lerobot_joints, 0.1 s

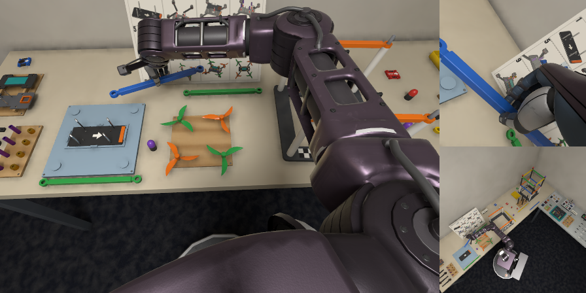R joints 84 26 -94 86 51 -64 66, 609 -39 887, 1 0 -100, 100 8 1, 10, tips 12 27 104, 18 49 105, 3 49 105, -11 48 102, -23 45 91. Torso joints 621. Base. Head -23 60. Camera 114 -26 1325, 45 -19 -87, -39 -92 0
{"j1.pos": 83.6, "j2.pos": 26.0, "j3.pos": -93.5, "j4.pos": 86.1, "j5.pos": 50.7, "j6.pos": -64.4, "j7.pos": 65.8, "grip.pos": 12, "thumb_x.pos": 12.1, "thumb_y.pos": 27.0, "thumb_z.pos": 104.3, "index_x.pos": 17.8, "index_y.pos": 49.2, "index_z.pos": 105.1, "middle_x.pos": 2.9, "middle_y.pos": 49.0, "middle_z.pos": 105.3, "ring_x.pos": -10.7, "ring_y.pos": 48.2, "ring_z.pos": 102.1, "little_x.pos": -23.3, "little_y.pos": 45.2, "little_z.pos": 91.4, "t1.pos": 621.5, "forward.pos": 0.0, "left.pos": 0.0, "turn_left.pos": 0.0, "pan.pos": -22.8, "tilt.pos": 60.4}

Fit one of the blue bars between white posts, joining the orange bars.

{"j1.pos": 83.6, "j2.pos": 26.0, "j3.pos": -93.5, "j4.pos": 86.0, "j5.pos": 50.7, "j6.pos": -64.4, "j7.pos": 65.7, "grip.pos": 0, "thumb_x.pos": 11.4, "thumb_y.pos": 40.2, "thumb_z.pos": 100.2, "index_x.pos": 17.0, "index_y.pos": 41.9, "index_z.pos": 102.4, "middle_x.pos": 3.5, "middle_y.pos": 45.4, "middle_z.pos": 103.4, "ring_x.pos": -9.7, "ring_y.pos": 45.2, "ring_z.pos": 101.1, "little_x.pos": -23.2, "little_y.pos": 45.2, "little_z.pos": 91.4, "t1.pos": 621.5, "forward.pos": -25.5, "left.pos": -47.7, "turn_left.pos": 3.0, "pan.pos": -22.8, "tilt.pos": 60.5}
